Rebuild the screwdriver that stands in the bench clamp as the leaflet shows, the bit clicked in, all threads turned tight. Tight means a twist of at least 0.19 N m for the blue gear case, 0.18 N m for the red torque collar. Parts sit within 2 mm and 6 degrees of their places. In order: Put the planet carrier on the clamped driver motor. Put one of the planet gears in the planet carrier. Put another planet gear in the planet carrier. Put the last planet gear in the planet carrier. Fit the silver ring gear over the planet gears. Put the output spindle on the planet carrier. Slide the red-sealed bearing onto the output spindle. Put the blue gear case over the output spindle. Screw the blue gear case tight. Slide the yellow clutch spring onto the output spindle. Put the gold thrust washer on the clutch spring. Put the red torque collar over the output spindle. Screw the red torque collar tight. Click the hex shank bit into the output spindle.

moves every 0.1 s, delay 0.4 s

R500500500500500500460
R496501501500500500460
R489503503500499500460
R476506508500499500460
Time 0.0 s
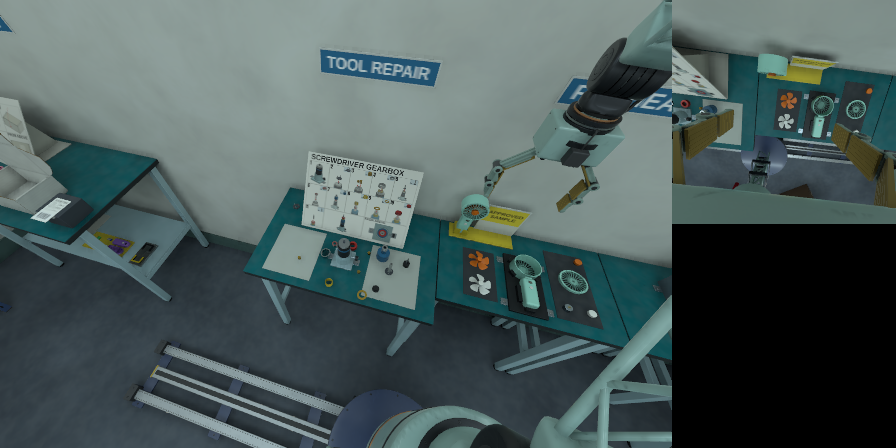C552 R627633375500600500596500471176e592459306

R463509512500498500460
R453511515500497500460
R448512516500497500460
R447512516500497501460
R447512517501497501460
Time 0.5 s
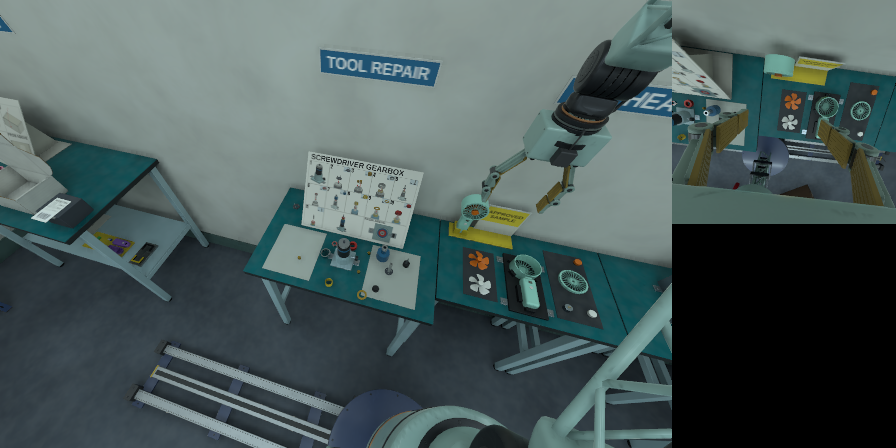C552 R621634377500600500596500472128e590459307

R447513517501497501460
R446513517501497502471
R446513517501497502500
R447512517501497502500
R447512517501497502500
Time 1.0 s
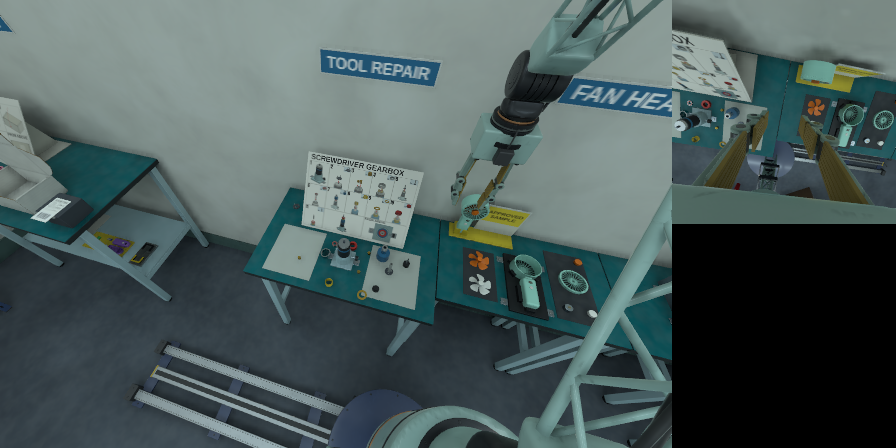C552 R592641386502600499597498478048e574462318

R447513517500497502500
R447513517500497502500
R446513517501497502500
R447513517501497502500
R447512516501497502500
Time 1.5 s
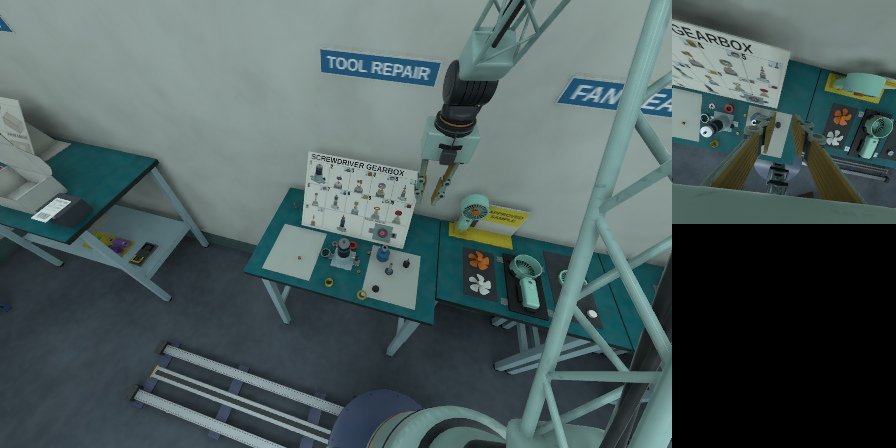C552 R564648394502600499598498483034e559467327

R447513517501497502500
R447513518501497502500
R447513517501497502500
R446512517501497502500
R446513517501496502500
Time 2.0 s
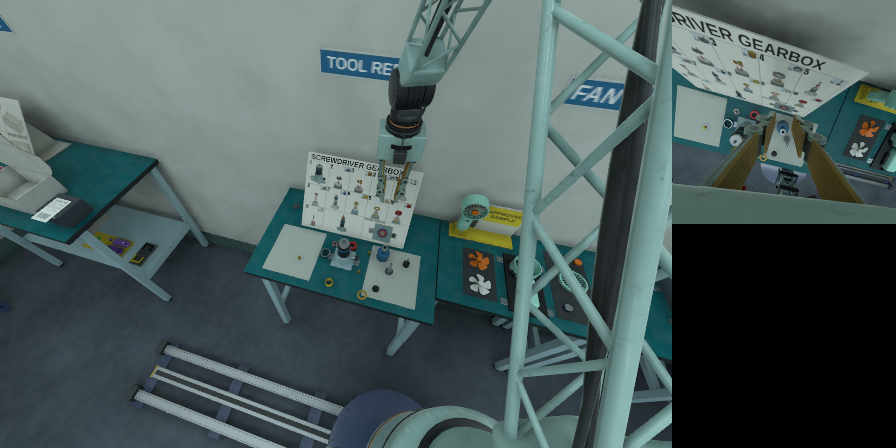C552 R540654402502600499599498487034e545473333

R447513518501497502500
R447513517501497502500
R446512518501497502500
R447513517501497502500
R447513518502497502500
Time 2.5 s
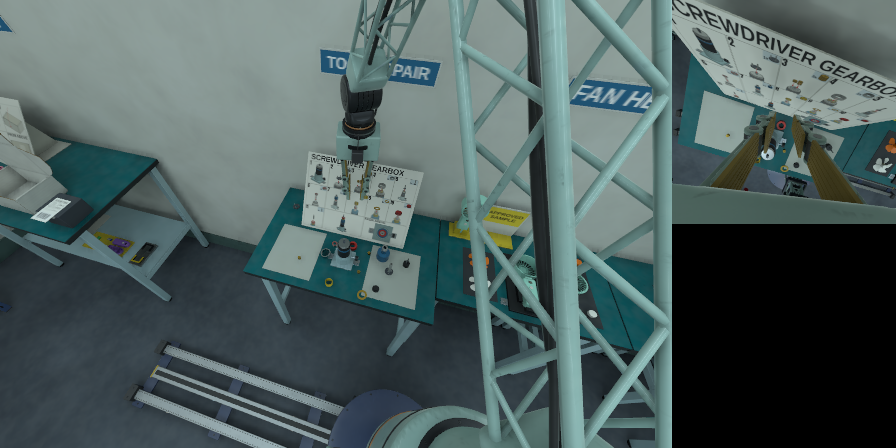C552 R512661410502600499600498493034e528481341

R447513517502497502500
R446513517501497502500
R447513518501497502500
R447514517501497502500
R449512516502497502500
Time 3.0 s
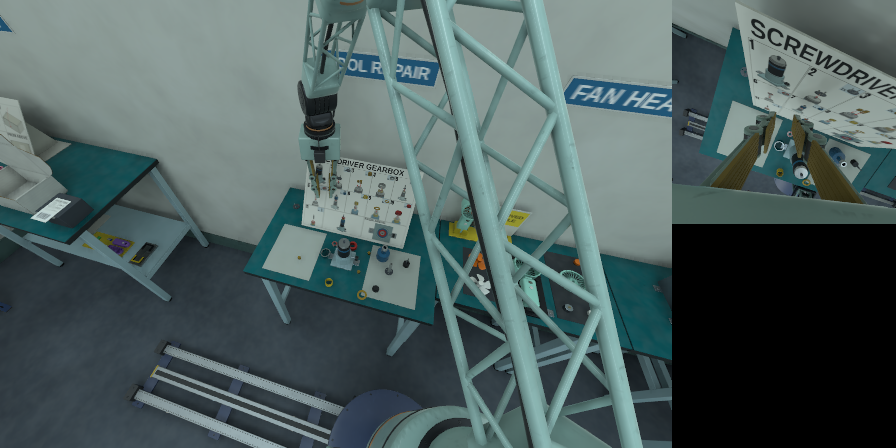C552 R485667419502600499600498498034e512492346

R453511516502497502500
R464509512
R475506509501498502500
R487503505
R496501503
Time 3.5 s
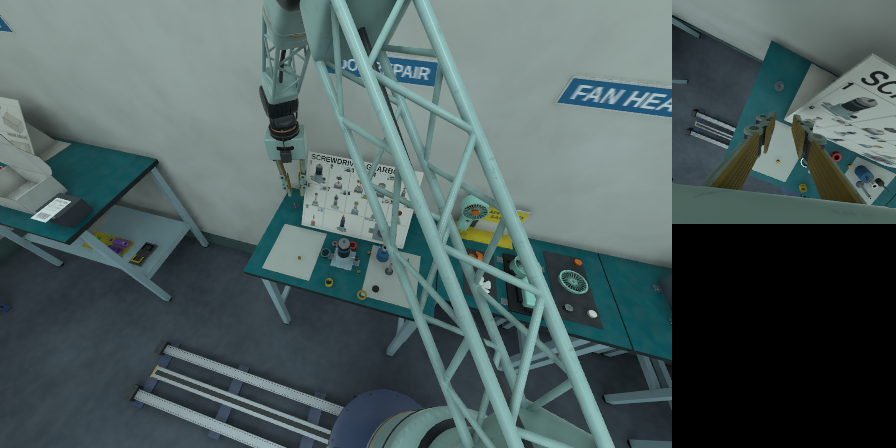C552 R458674427502600499600498503034e495506351

hold
hold
hold
hold
hold
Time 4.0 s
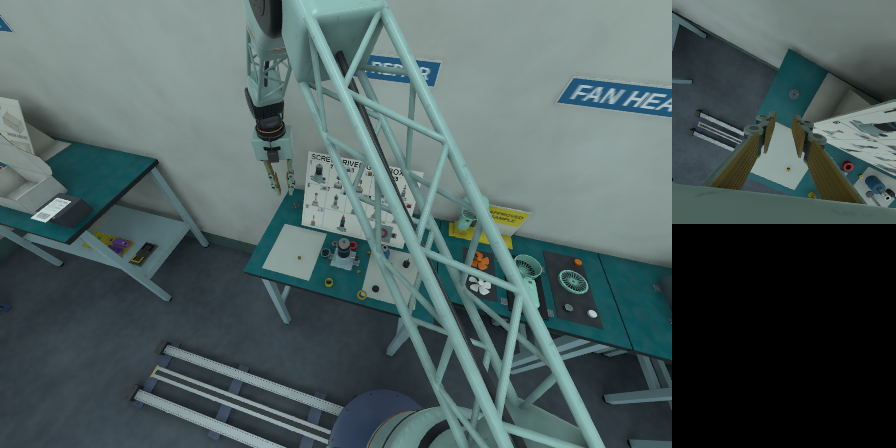C552 R449676430501600499600499506034e489513353

R500501500500502500500
R501502501500505500500
R501505502501510500500
R502508503501515499500
R502510504501518499500
R502511505501519499500
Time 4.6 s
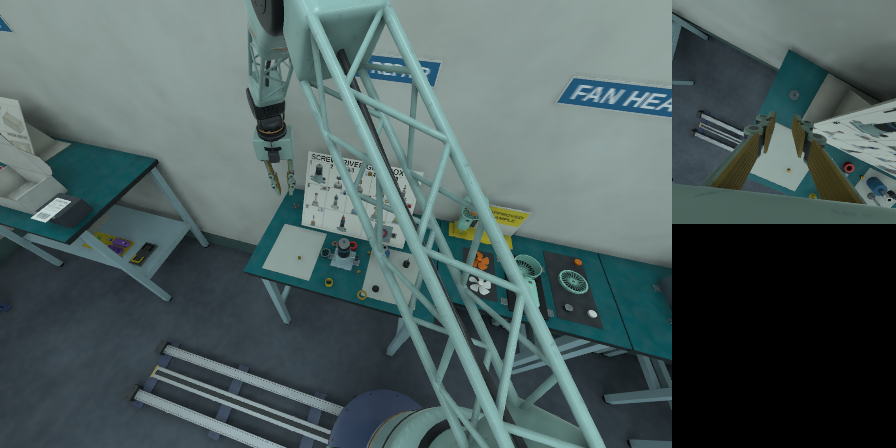C552 R449676430500600500600500504034e489513353

R502510505501520500500
R501509505501520500500
R502510505501520499500
R502511505501520499500
R502511504501520499500
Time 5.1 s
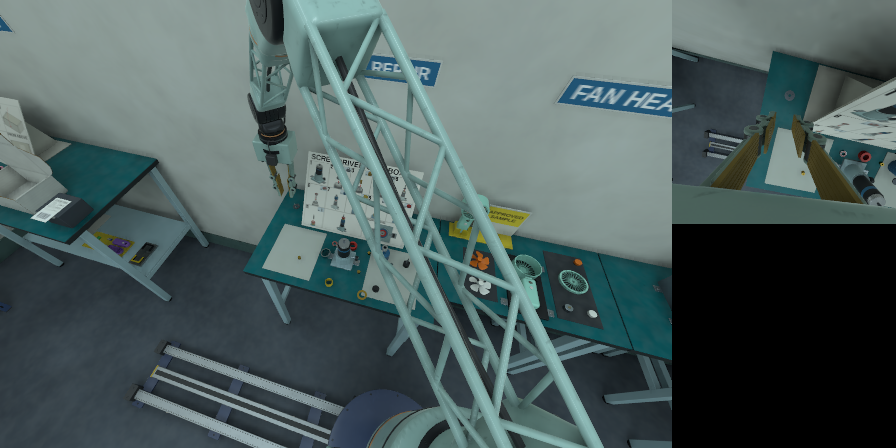C552 R450680432501600501598499478034e488516354

R502510505501520499500
R502510505501520499500
R502511505501519499500
R502511504501519500500
R502510504501520500500
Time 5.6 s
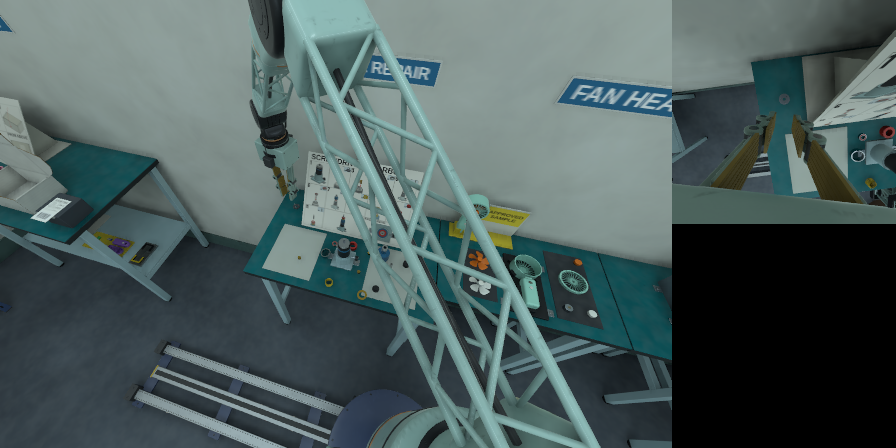C552 R451685434503600501583498445034e488520357

R502510505502520499500
R502511505501520499500
R501511504501520499500
R502511504501520499500
R502510504501519499500
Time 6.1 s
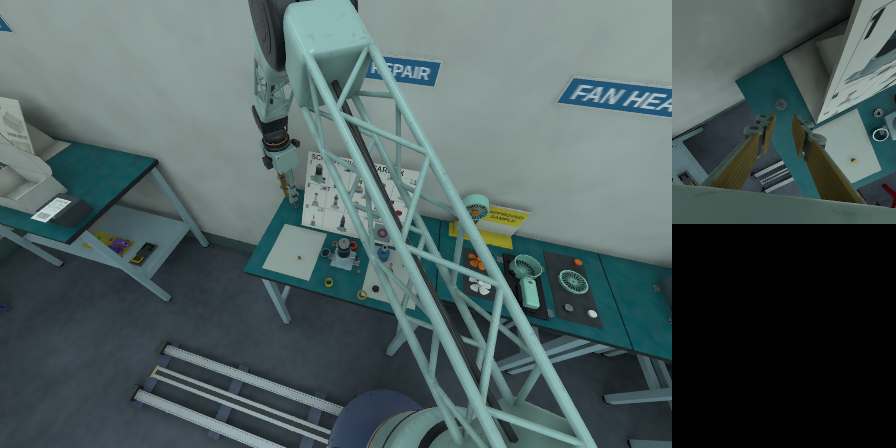C552 R452691437504600500555498417034e487526360

R502510505501519500500
R503511505501520500500
R502511504502519499500
R501509504502516499500
R500507503501513500500
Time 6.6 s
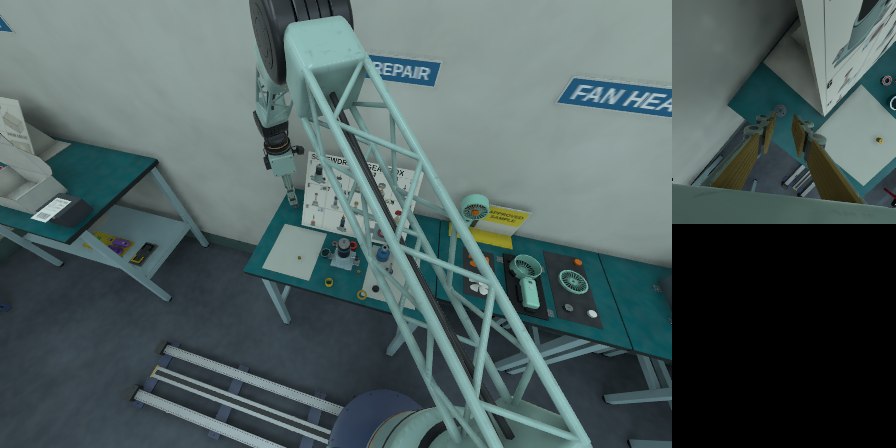C552 R453696439506600500526498403034e486531362

R501506502501509500500
R501505501500505500500
R500504500
hold
R500501499
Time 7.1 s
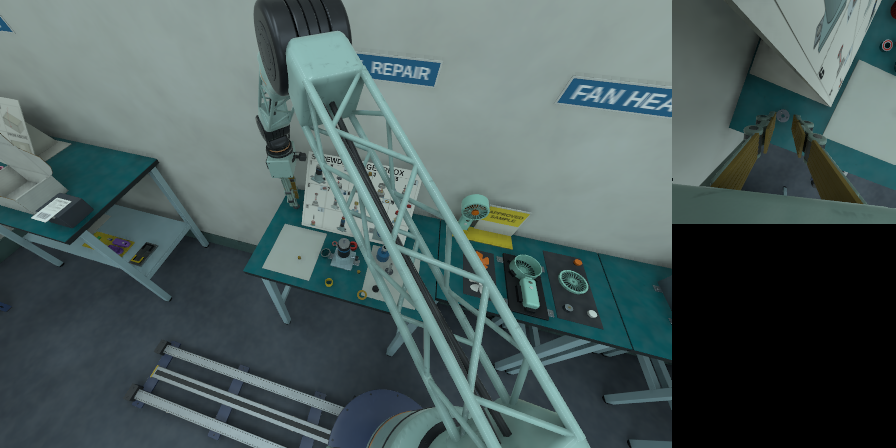C552 R453701441507600499495500400034e486536364

hold
R500500500
hold
R500500500
R501504500
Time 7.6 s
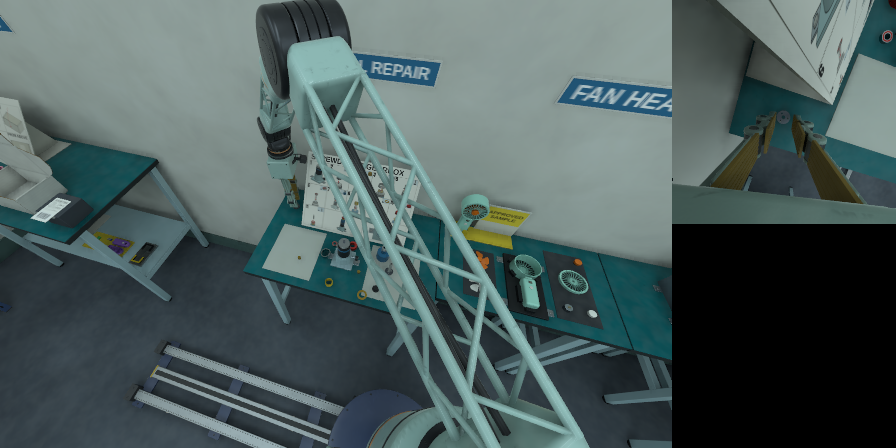C552 R454703442507600499490499400034e486538365

R501508500500501500500
R501512500500502500500
R501513499501502500500
R501511499501502500500
R501508499
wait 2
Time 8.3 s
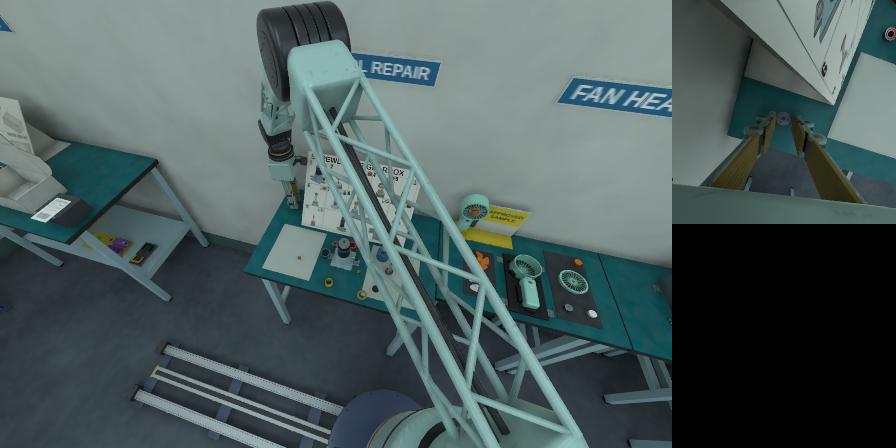C552 R454705441507600499489499401034e486540366

R500500500500500500467
hold
hold
hold
hold
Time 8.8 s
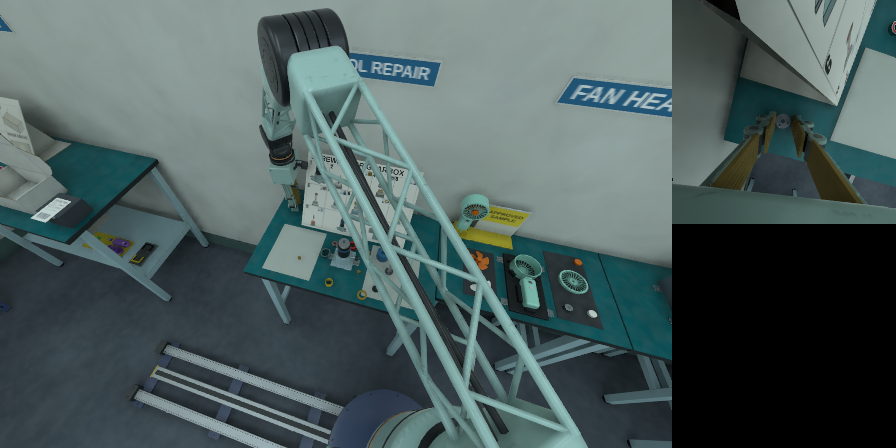C552 R454709441507600499487500401034e485541366

hold
hold
hold
R500492500
R500482500
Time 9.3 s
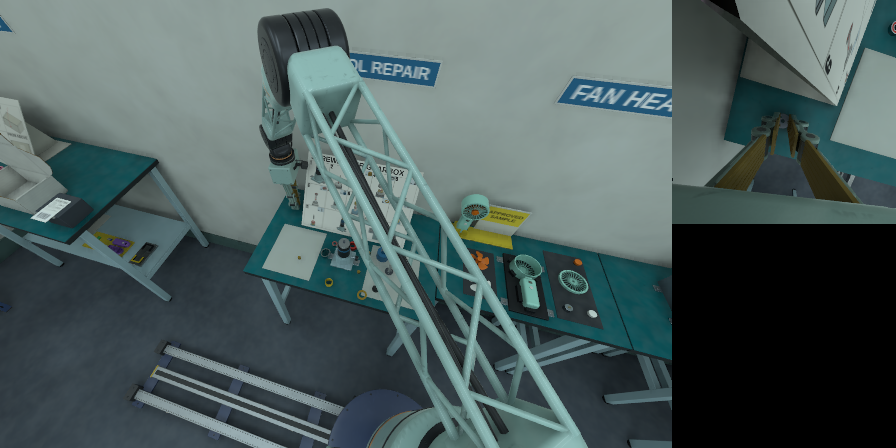C552 R454709441507600499487500401016e485542366

R500468500
R500460500
R500454500
R500454500
R500455500
R500456499
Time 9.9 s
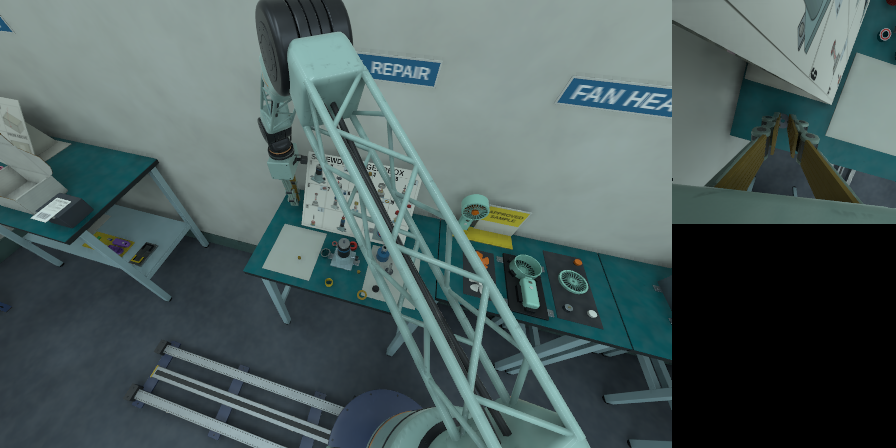C552 R454700441507600500487501401016e486536364

R502458497499499499500
R506463493499497499500
R513473483499493500500
R521483473499490500500
R528492464499487500500
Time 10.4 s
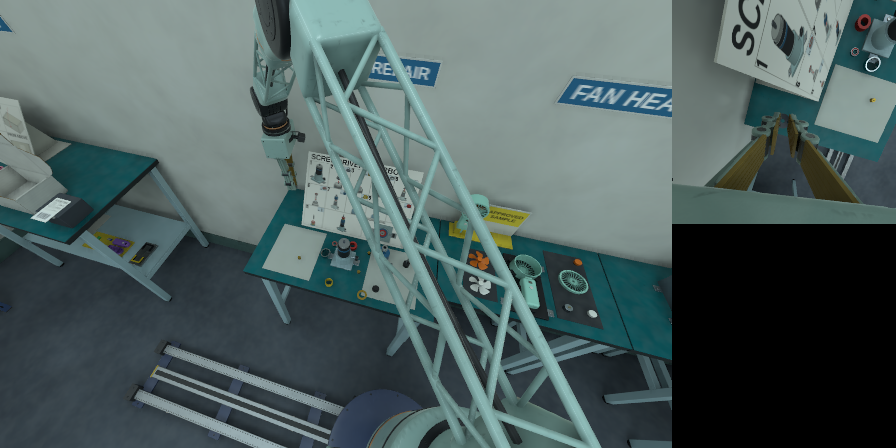C552 R454677441507600500487501401016e489521358

R531496460498485499500
R533499457498484499500
R533500457498484499500
R534500456498484499500
R533500457498484499500
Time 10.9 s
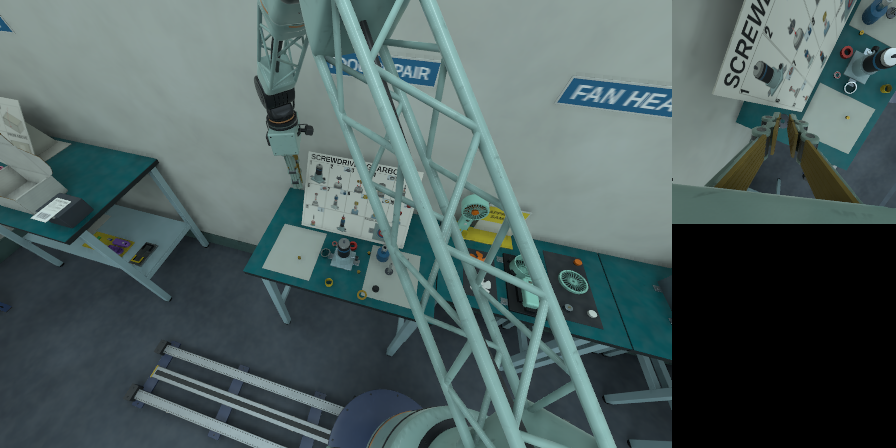C552 R464666429506600502504502400016e495504349

R533500457498484498500
R533499457498483498500
R533499457498483498500
R533500457498484499500
R532501458498485499500
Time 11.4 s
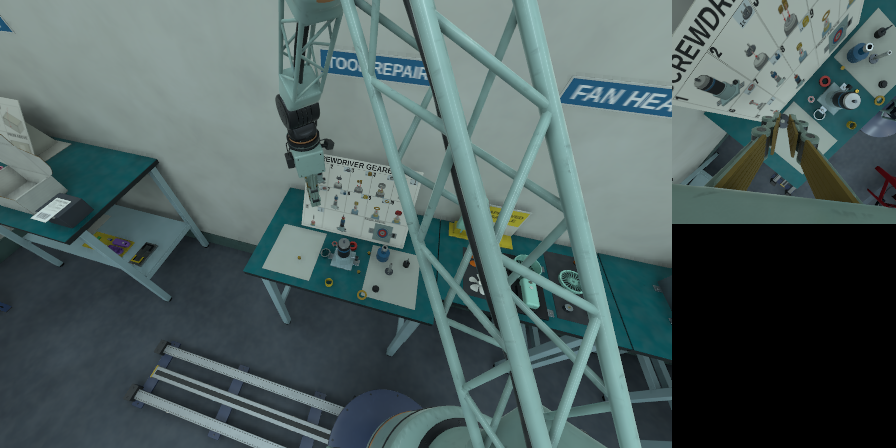C552 R481667406505600504533502406016e504488340

R531502460498485499500
R526506466498487499500
R520510474498490499500
R512516484498494498500
R506520492
